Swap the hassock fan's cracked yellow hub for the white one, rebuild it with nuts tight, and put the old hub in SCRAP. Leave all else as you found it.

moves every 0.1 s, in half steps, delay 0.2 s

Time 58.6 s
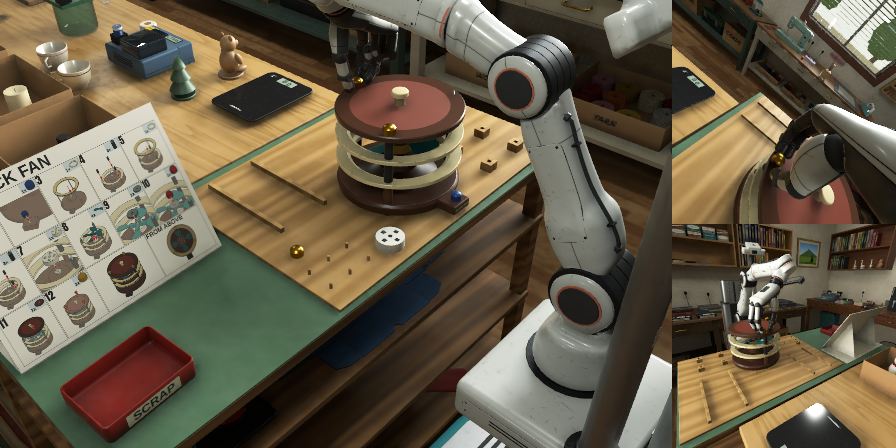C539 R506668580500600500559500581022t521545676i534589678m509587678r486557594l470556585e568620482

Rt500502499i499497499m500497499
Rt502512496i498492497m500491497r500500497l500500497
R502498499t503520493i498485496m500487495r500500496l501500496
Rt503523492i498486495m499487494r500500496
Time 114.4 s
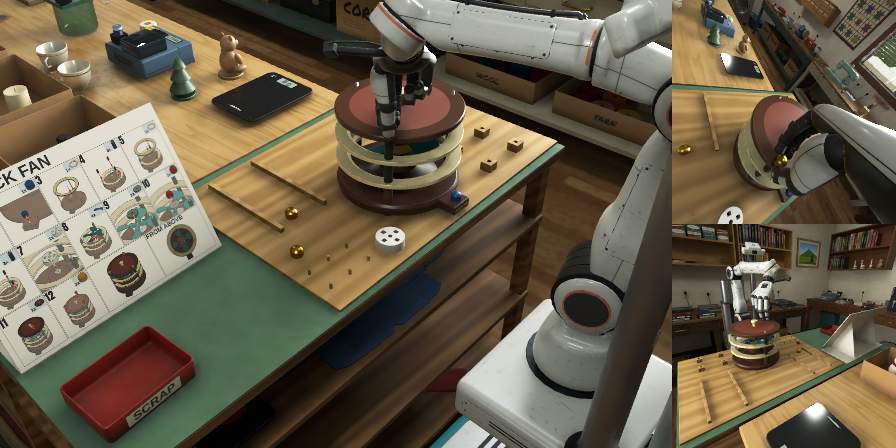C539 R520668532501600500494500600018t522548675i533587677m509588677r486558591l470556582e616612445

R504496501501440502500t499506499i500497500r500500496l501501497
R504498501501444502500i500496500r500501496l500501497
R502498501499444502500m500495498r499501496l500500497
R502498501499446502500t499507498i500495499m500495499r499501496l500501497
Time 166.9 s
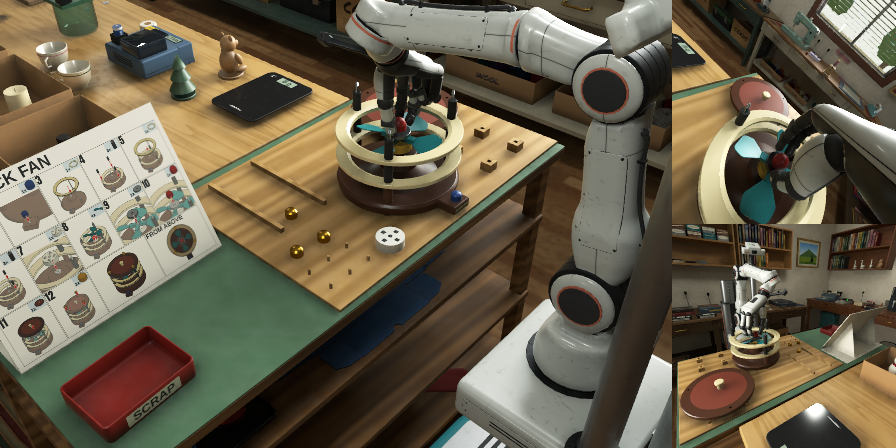C539 R526684561500600500552500585036t521538676i534595678m509594677r486557594l469556585e591610462

Rm500501500
hold
Rt500504500i500496500m500496500
R501498498t500509500i500490500m500490500
R501498496t500502500i500499500m500499500
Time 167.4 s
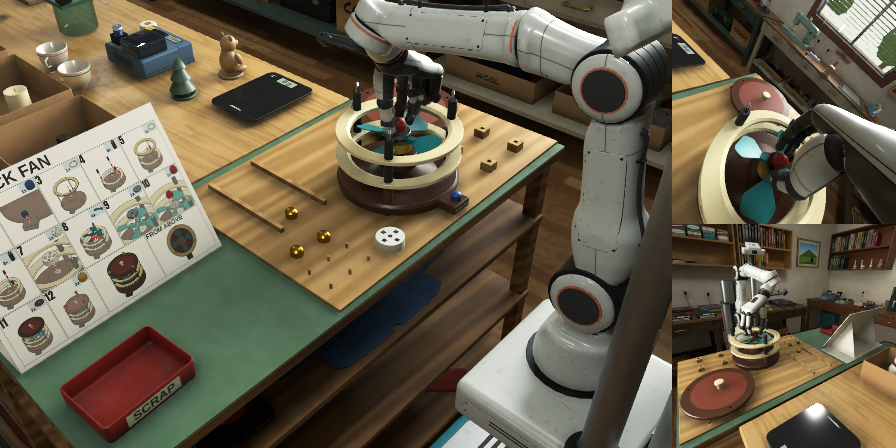C539 R526683561500600500552500585035t521538676i534595678m509595678r486557594l469556585e591611462

Ri500499500m500499500
R502498499500484500500t500503500i500499500
R502498499500446500500t500504500i500499500m500500501
R504496499500418500500m500501500
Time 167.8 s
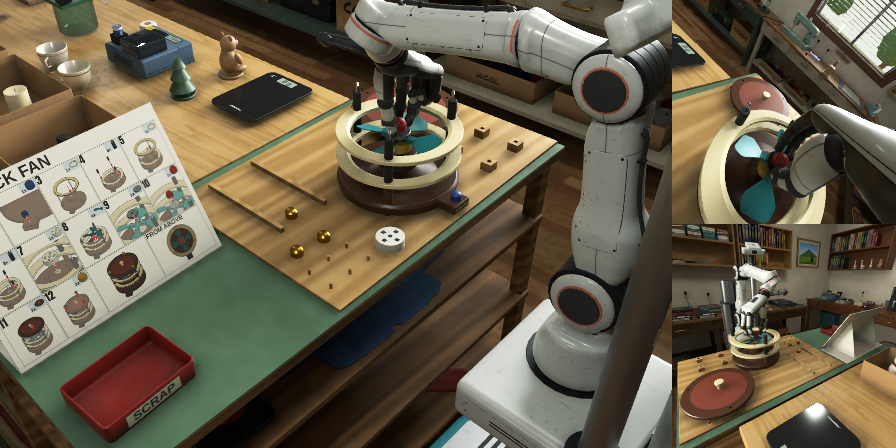C539 R526683560500600500548500588028t521542676i534591678m509591678r486557594l469556585e593610461

R505496497501418502500t500499500i500499500m500499500
R504498499501428502500t500504499i499496500m500497499r500500499l501500499
R504498499501436502500t501509497i499494498m500495498r500500496l501500496
R504498499501442502500t501512497i499493498m500494498
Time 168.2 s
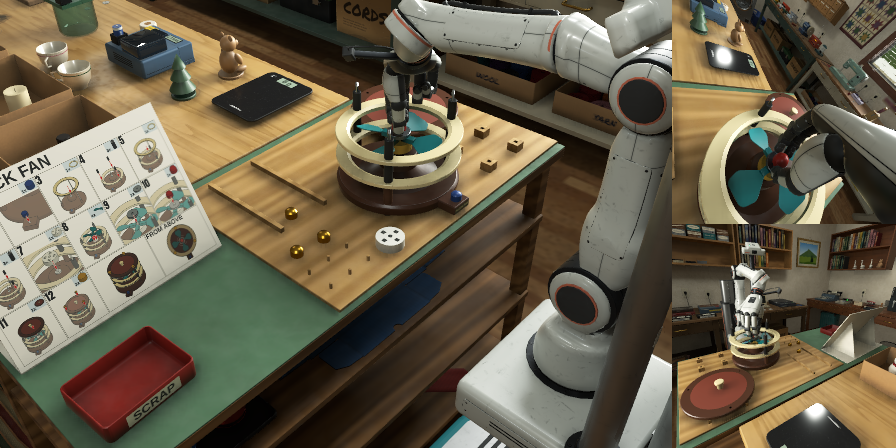C539 R527683560501600499491501600024t522545676i534590678m509591678r486557593l470556585e603610452

R504496499501448502500i499493498r500500496l501501496
R504496501501450502500r500500496l501501496
R504496501501450502500r500501496
R504498501501450502500t499509497r500501496l500501497
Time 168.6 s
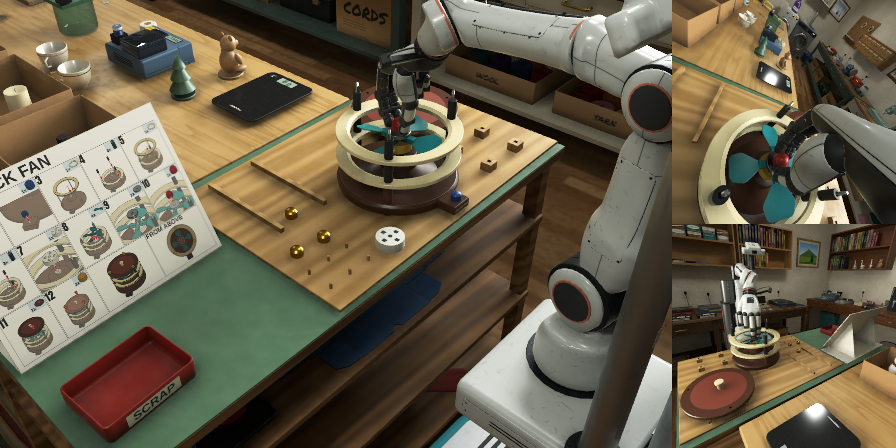C539 R527683560502600499451501587021t522547676i534589678m509590678r486557588l470557580e604610448

R504498501499450502500r500501496l500501497
R503498503499452502500
R501496502499450502500r500501496l500501497
R501496502499446502500
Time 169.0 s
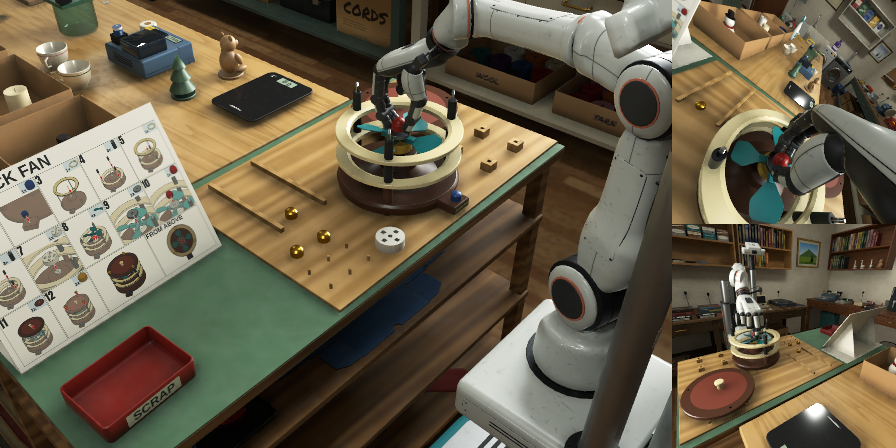C539 R527683560501600500422501563021t522547676i534589678m509589677r486558583l470558576e601610451

R501498502498440501500r499501497l500501497
R501498502498438501500r499502498
R501498502498432501500
R501498502498424499500
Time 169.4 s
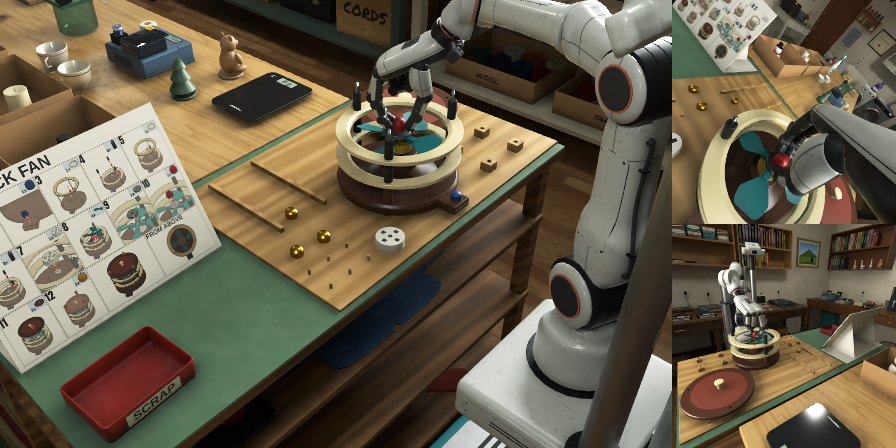C539 R527683561500600501403500524021t522546676i534588678m509589677r486559580l469559573e597610461

R501498502496420499500
R501498504496416499500
R501498504496414499500
R499498502496446499500
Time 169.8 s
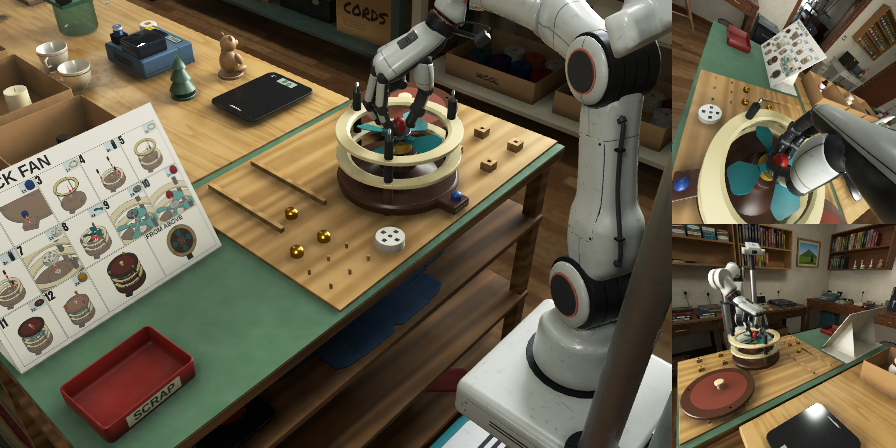C539 R527683561500600502407500463021t522547676i534588678m509589677r486560579l469559572e591614480

R499498502496480499500
R500498500
hold
hold
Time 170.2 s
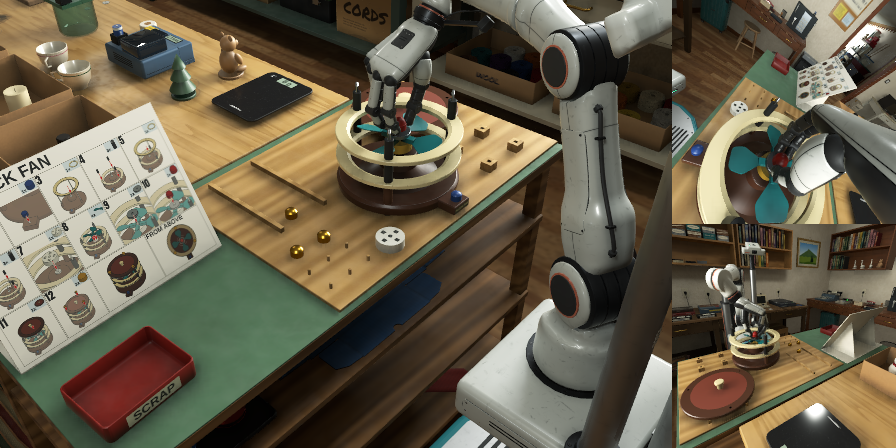C539 R527683561499600500419500442021t523547676i534588678m509589677r486560579l469559572e587617488

hold
R501496498
R501492498t497510497r500502500
R501490498
R501498498t497508498i499495498m500497499
hold
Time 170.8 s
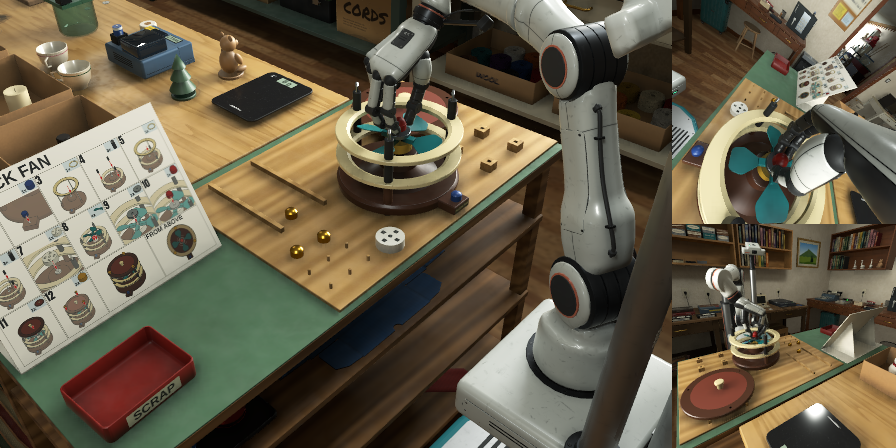C539 R527683561500600500419500442021t522547676i534588678m509589678r486561580l469559572e587617488

Rt499509498
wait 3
Rt499507498i499496499m500497499
Rt500503500i500498500m500499500
Rt500499500i500501500m500501500
Rt500499500i500501500
Rt500498500i500502500m500502500
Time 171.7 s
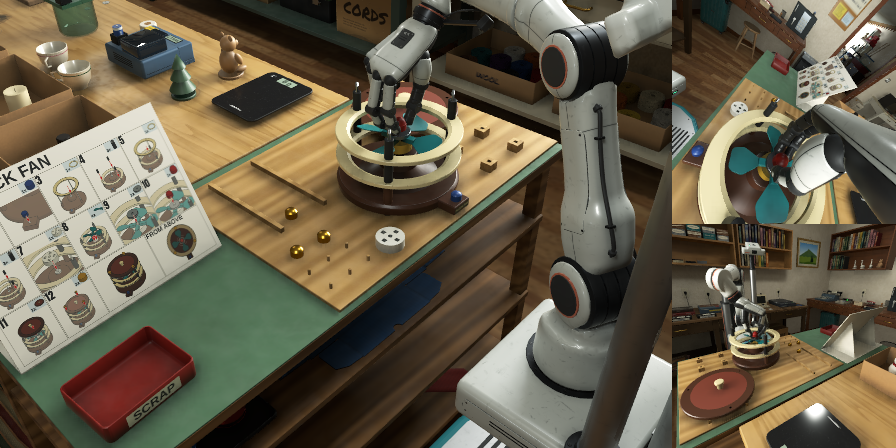C539 R527683561500600500419500442023t521545677i534589678m509590678r486562580l469559572e587617488

R502498499t500498500i500503500m500503500
Rt500494500i500505500m500505500r500499501l500499501
Rt500494500r500497504l501498505
Rr500495506l500498504
Ri500501500m500501500r500498509l501498508
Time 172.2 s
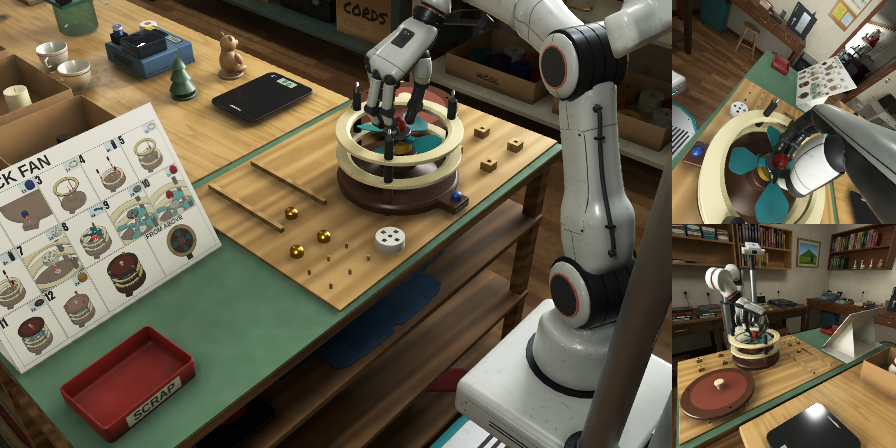C539 R527683561500600500419500442033t521540676i534594678m509594678r486560581l469558574e587617488

Rt500499500r500500506l500499505
Rr500500504l501500504
R500500500500504500500r500500503l501500502
R500500500500534500500r500500503l501500502
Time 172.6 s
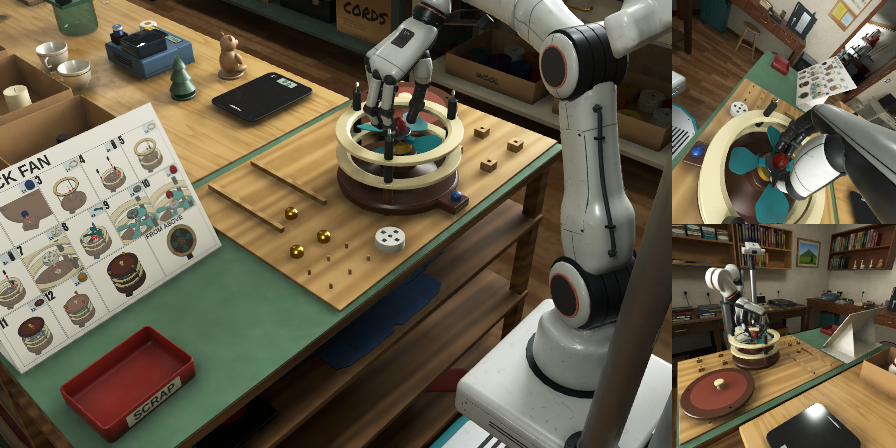C539 R527683561500600500419500442036t521538676i534595678m509595678r486558589l469556581e587617488

R501498498500566500500r500500503l500500502
R504494495502582501500l500500502
R504496495503584503500r500499502l500499502
R501496496505580504500l501499501
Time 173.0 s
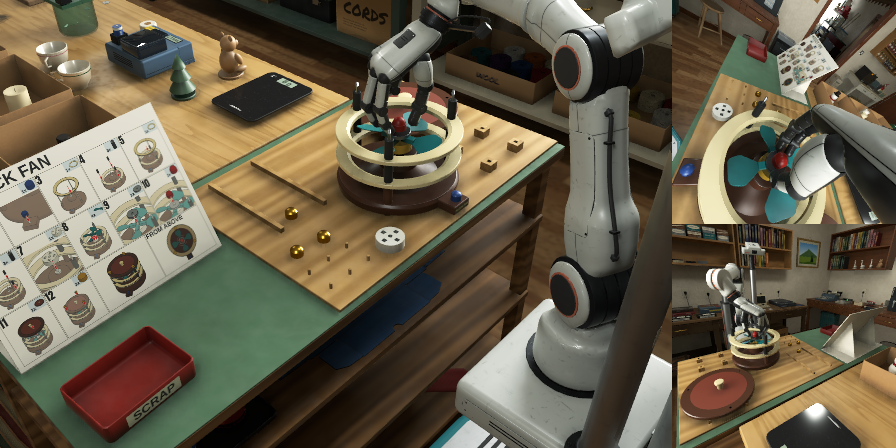C539 R527683561501600498402501480036t521538676i534595678m509595678r486557593l469556583e592613477

R501496496506576502500
R501496496504570501500
R501496498503562503500
R501496498504556501500
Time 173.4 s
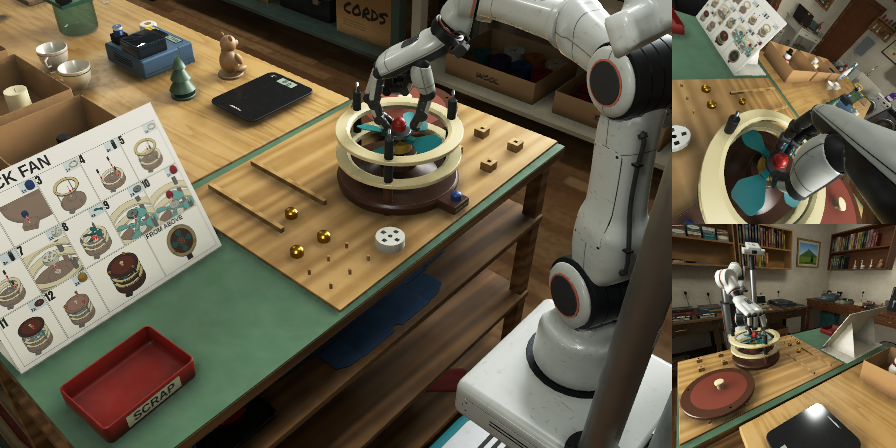C539 R528683561501600498407501537036t521538676i534595678m509595678r486557594l470555584e598610459

R501498498504554499500
R499498498504552499500
R499498498504550501500
R499496498502552501500
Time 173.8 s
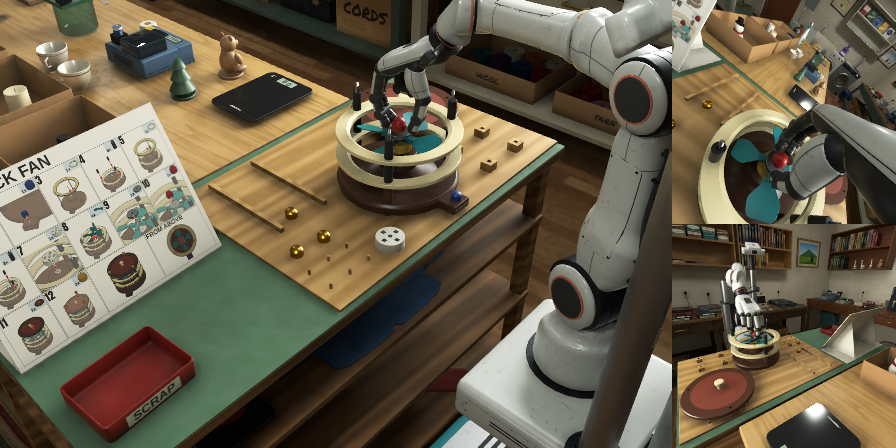C539 R527683561500600499430501572036t521538676i534595678m509595678r486557594l470555584e602610450

R498496499502550501500
R498498499502552499500
R498500499502552499500
R498498499501552498500
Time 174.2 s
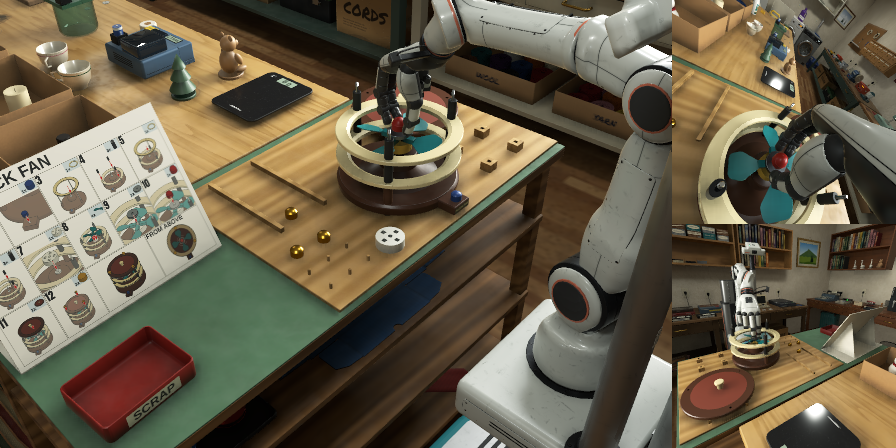C539 R527683560499600499464501593036t521538676i534595678m509595678r486557594l470555584e605610448

R500498500501538498500
R499498502501518498500
R500498500501504498500
Ri500499500
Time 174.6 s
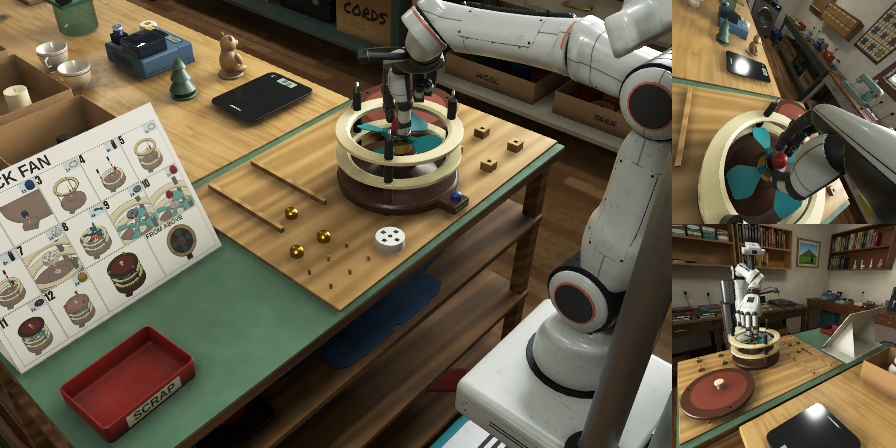C539 R527683560499600500491500600036t521538676i534595678m509595678r486557594l470555584e604610450

Rt500506500i500494500m500494500
Rt500511500i500490500m500489500
Rt500504499i499498499m500498499r500500499
Rt500501500i500498500m500500499r500501500
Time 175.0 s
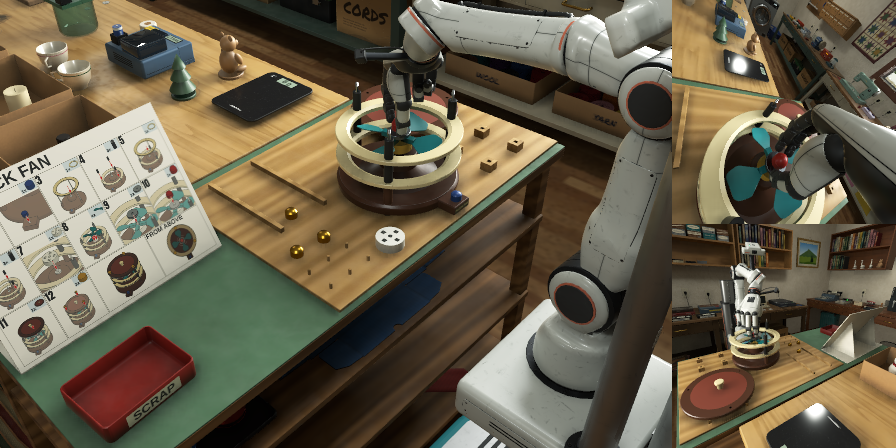C539 R527683560500600500490500600027t521542677i534590678m509591678r486557594l470555584e604610451

Rt500501500i499498500m500497499
Rt501507499i500494499m500494499r500501498l500500498
Rt501511497i499492498m499492498r500500496l501500496
Rt501511497m499492498
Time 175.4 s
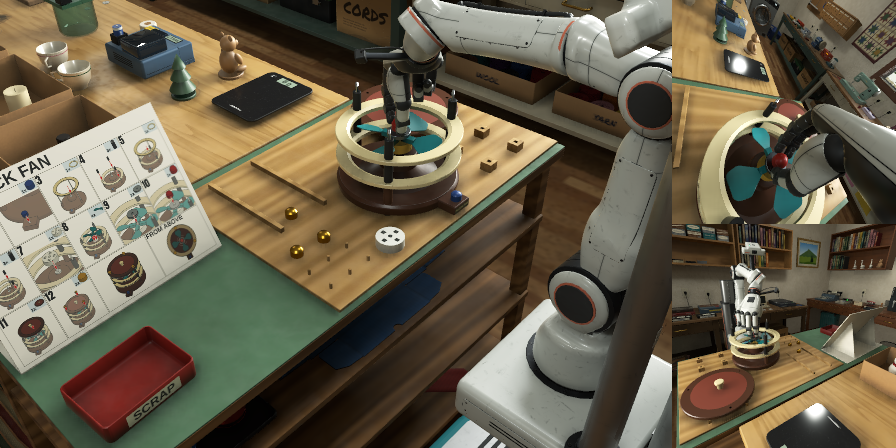C539 R527683560500600500490500600023t521545676i534588678m509590678r486558594l470555584e603610451

Rr500500496l501501496
Rt501506499i499496499m500495499r500500496l501501496
R502500499500486500500t501508498i499495499m500495498r500500496
R502500499500464500500t501509498m500494498r499501496l500501497
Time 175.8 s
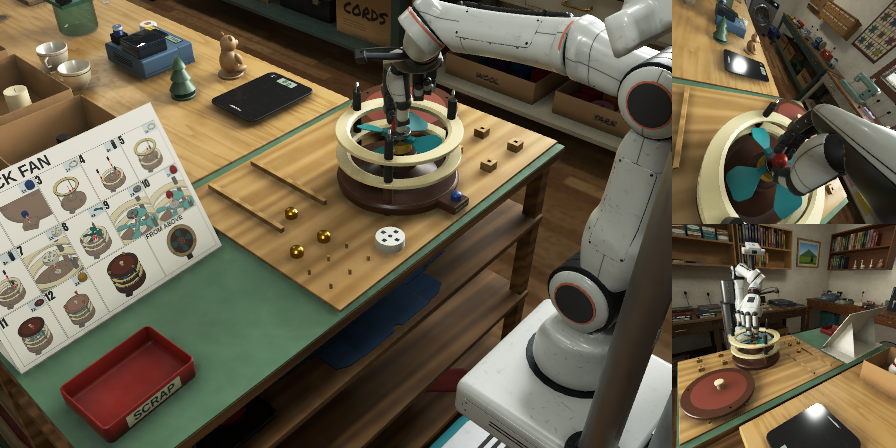C539 R527683560500600500490500600021t521546676i534587678m508588678r486557588l470556579e603610451

R502500499500450500500t500510497i499493498r499501496l500501497
R502500499500446500500r499501496l500501497
R502500499499450502500r500501496l500501497
R504500499499450502500
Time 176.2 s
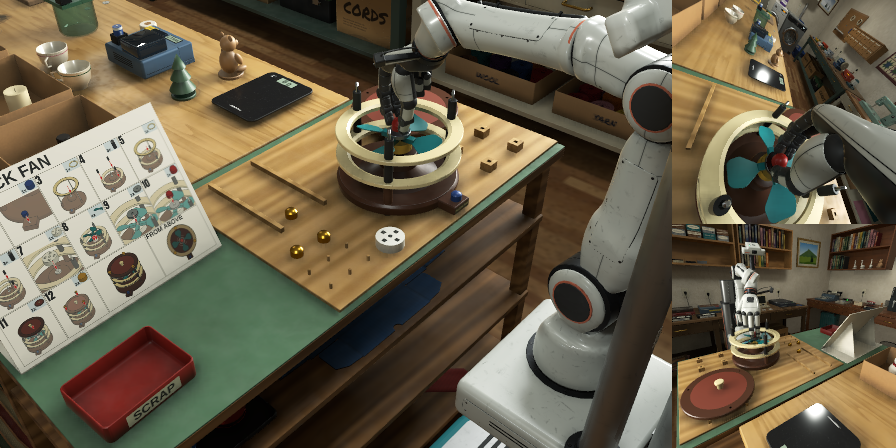C539 R527683560501600500458500591020t522546676i534587678m508588678r486558583l470558575e604610448

R504500499499450502500
R504500501498450501500r500502498l500501499
R504500501498446501500
R504500501499446502500
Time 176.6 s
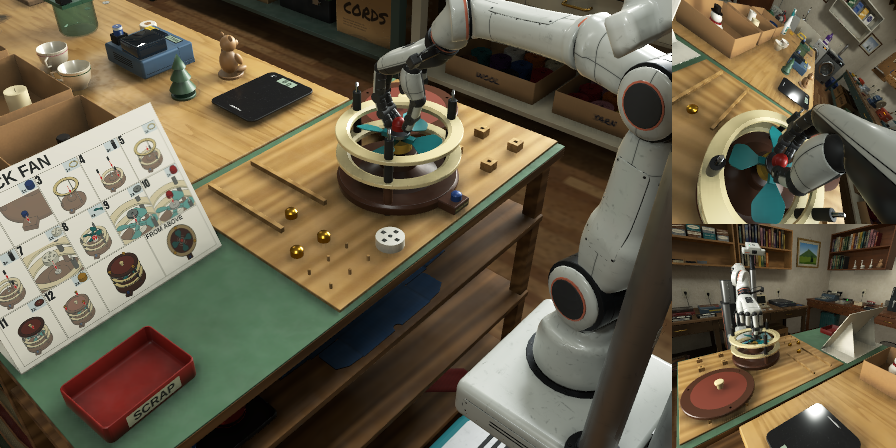C539 R527683561501600500427500568020t521546676i534587678m508588678r486559581l469558573e602610450

R502500501499444502500
R502500501498440499500
R503500503498434499500
R503502503498426499500
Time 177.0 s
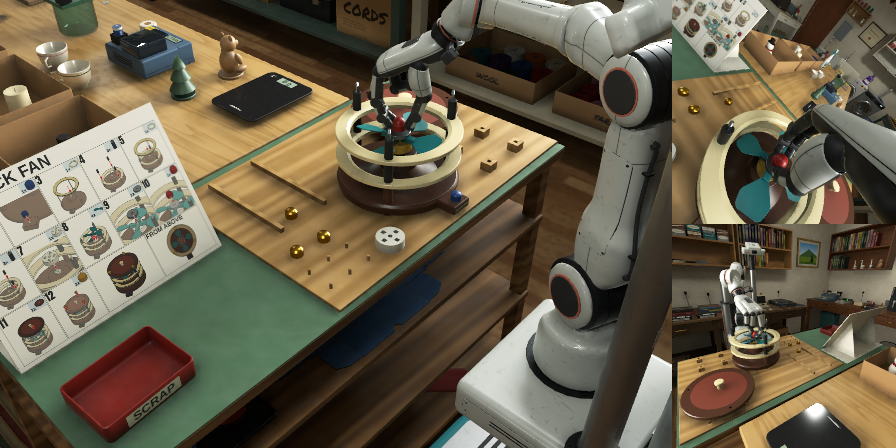C539 R527683561501600501405500531020t521546676i534587678m508588678r486560580l469559572e598610459

R503502503496420499500
R501500502496418499500
R501502502496416499500
R501502502496428499500
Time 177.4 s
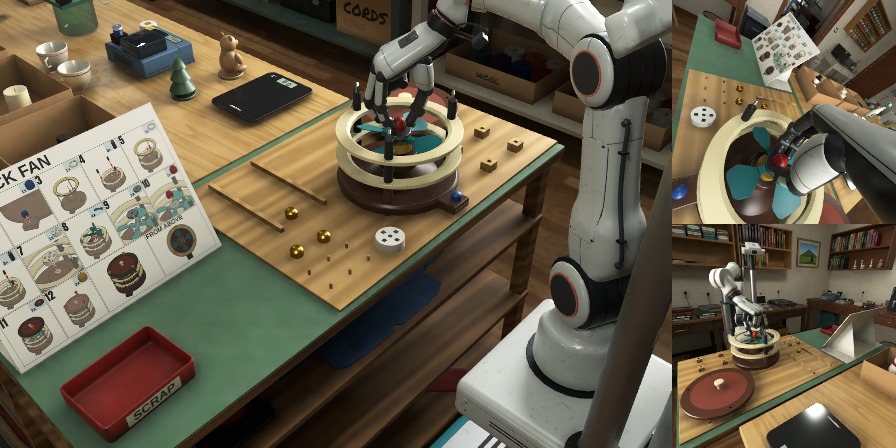C539 R527683561500600502404500472020t521546676i534586678m508588678r486560580l469559572e592613477

R501500502494462498500
R502500501497490497500
hold
hold
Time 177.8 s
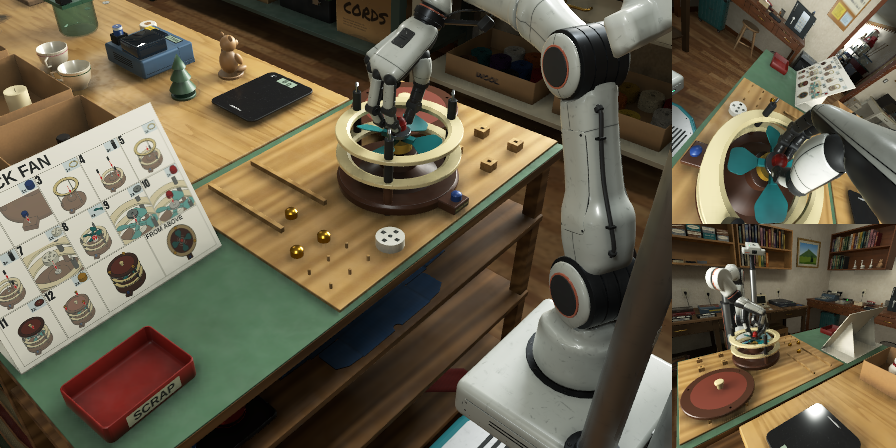C539 R527683561499600501419500442020t521546676i534586678m509588678r486560580l469559572e587617487

R502500501498500499500i499495498m500494497r499501499
hold
R502498499
R502494499
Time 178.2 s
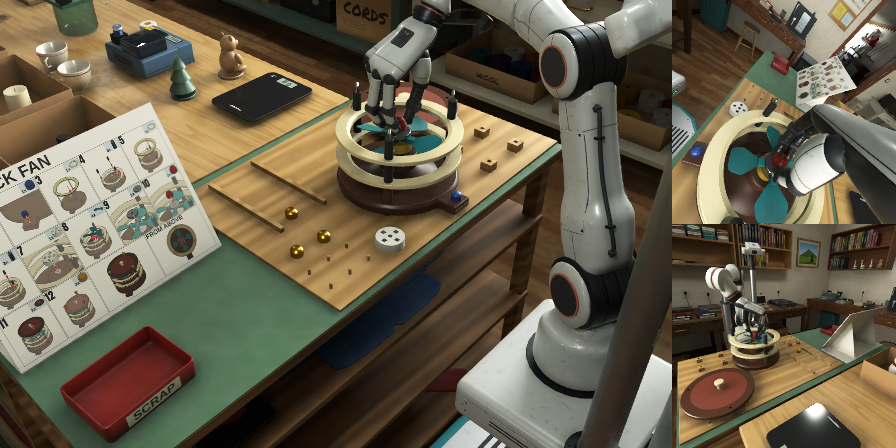C539 R527683561500600500419500442020t521546676i534587678m509588678r486561579l469559572e587617488

R502490499t500507498i499496499m500495498
R502490499t500506498
R501490498
R501488498
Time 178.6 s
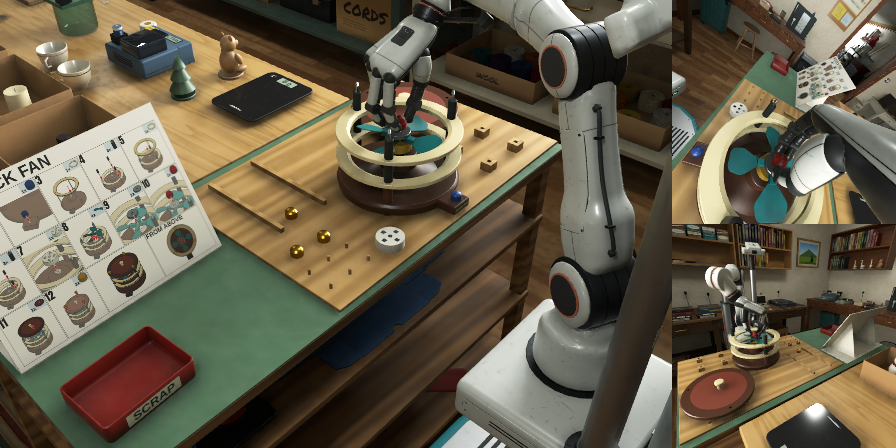C539 R527681561500600500419500442021t521545676i534586678m509588677r485561579l469559572e587617488

R501490498
hold
hold
R497484497
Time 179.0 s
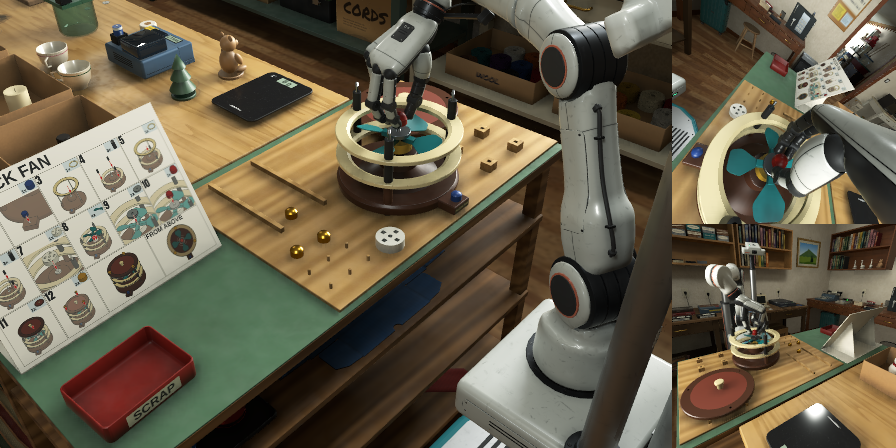C539 R527680561500600500419500442021t521545676i534586677m509588677r485561579l469559572e587617488

R489468495500506500500
R460452488500528500500
R429444479500552500500
R417442476502560501500t500509498
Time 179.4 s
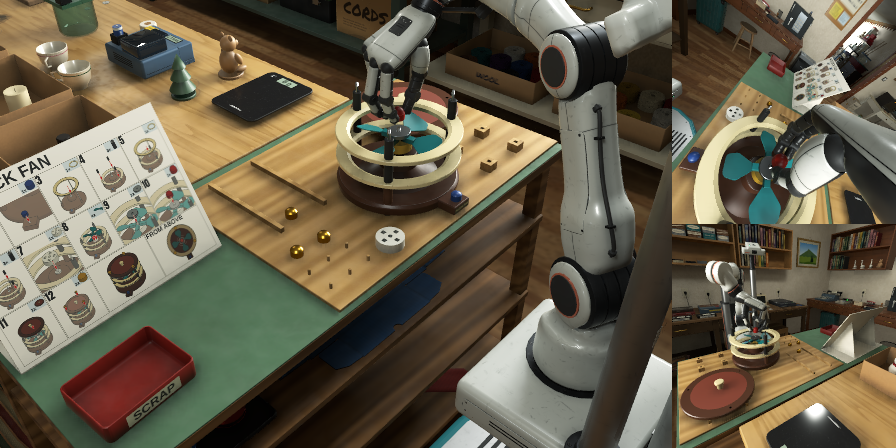C539 R523674560500600499413500450021t521545676i534586677m509588677r485561579l469559572e587616486

R415444476503560503500t500511497i499496499m500495498
R417448476503562503500m500494498
R421456477505560504500i499495499
R417464476505558506500
